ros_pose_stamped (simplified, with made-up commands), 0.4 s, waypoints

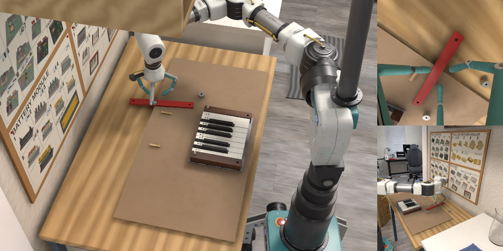R 602 -322 19, 1 -4 -100, -7 -100 4, 48, tips 0 -31 168, 26 15 168, -26 15 168. Base. Camera 419 1043 1513, 3 -64 -77, -100 -3 -1
pose: {position: {x: 0.6016, y: -0.3225, z: 0.0193}, orientation: {x: 0.999, y: -0.035, z: 0.004, w: 0.021}}
gripper: {position: 0.0481}
thumb: {thumb_x: 0.0000, thumb_y: -0.0306, thumb_z: 0.1678}
index: {index_x: 0.0264, index_y: 0.0148, index_z: 0.1677}
middle: {middle_x: -0.0264, middle_y: 0.0154, middle_z: 0.1681}
base: {forward: 0.0000, left: 0.0000, turn_left: 0.000}

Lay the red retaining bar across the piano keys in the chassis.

pose: {position: {x: 0.6017, y: -0.3237, z: -0.0101}, orientation: {x: 0.999, y: -0.036, z: 0.006, w: 0.026}}
thumb: {thumb_x: 0.0000, thumb_y: -0.0306, thumb_z: 0.1677}
index: {index_x: 0.0266, index_y: 0.0148, index_z: 0.1676}
middle: {middle_x: -0.0265, middle_y: 0.0155, middle_z: 0.1680}
base: {forward: 0.0000, left: -0.0001, turn_left: 0.000}
